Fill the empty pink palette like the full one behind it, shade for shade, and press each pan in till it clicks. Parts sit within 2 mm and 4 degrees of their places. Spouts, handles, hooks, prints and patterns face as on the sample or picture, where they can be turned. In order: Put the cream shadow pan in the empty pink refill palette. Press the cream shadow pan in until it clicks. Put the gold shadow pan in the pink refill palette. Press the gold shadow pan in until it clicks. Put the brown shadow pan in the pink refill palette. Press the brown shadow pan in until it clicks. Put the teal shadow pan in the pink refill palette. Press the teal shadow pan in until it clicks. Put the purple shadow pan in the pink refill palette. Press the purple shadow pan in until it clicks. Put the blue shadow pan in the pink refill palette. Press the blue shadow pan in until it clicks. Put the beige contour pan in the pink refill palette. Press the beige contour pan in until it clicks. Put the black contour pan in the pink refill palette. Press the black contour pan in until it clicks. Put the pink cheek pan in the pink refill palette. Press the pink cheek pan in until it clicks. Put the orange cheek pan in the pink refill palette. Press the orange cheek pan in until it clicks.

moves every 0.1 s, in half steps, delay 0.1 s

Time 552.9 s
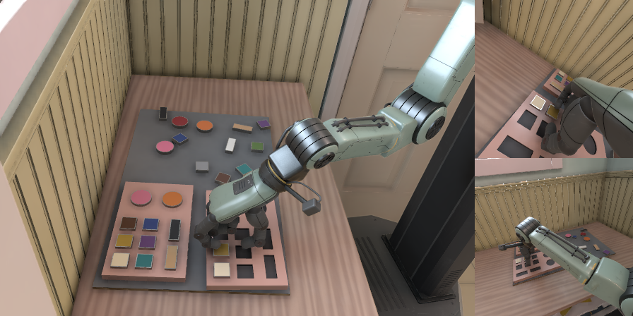C541 R513670374503600493400502492021t523528629i523585631m508552584r486549574e609629438

R506514500514500486500m500500503
R500522500m500500502
R502526501r500500501
R504534501t499501500i499502502m500500501
R504534501
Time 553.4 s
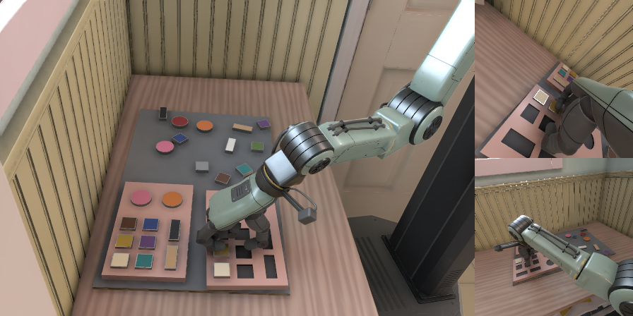C541 R514673375509600500401509492020t523528629i523582627m508552589r487548579e605627434

Ri499504505
Ri498505506
R508528501i498506507
R508524501t500498500i498509507
R506504500i498511507
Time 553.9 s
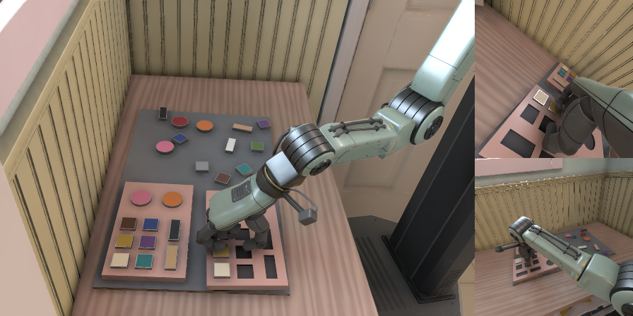C541 R514673375508600499401508493019t522529629i523581628m508552589r487548579e606627434

R504482506i498511506
R498462525503504497500i498510505
R491452550502510501500i499503501
R490466575501514503500i501496497
R489488590501516504500i501494496
